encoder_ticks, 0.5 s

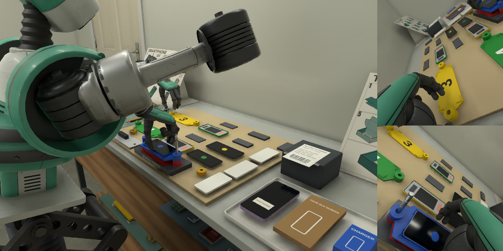R joints 122 29 -114 142 57 -83 119, 355 -27 69, 0 0 -100, 100 -1 0, 57, tips 15 11 124, 24 82 125, 7 83 125, -10 40 64, -21 39 59. L joints 85 41 -68 42 120 -84 -87, 628 290 58, 3 -17 -99, -13 98 -17, 50, tips 15 -14 124, 24 -80 126, 7 -79 125, -10 -41 66, -21 -39 59. Torso joints 190. Base. Camera -77 -699 437, 59 72 -37, 77 -64 -3
3440,2373,753,3662,2693,1100,3401,57,15,11,124,24,82,125,7,83,125,-10,40,64,-21,39,59,3017,2516,1274,2528,3416,1090,1062,50,15,-14,124,24,-80,126,7,-79,125,-10,-41,66,-21,-39,59,190,0,0,2048

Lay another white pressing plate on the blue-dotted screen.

3473,2427,765,3603,2777,1064,3415,70,15,4,124,24,89,125,7,89,125,-10,40,66,-21,39,59,3016,2512,1273,2521,3416,1089,1058,50,15,-14,124,24,-80,126,6,-79,126,-10,-41,66,-21,-39,59,191,0,0,2048
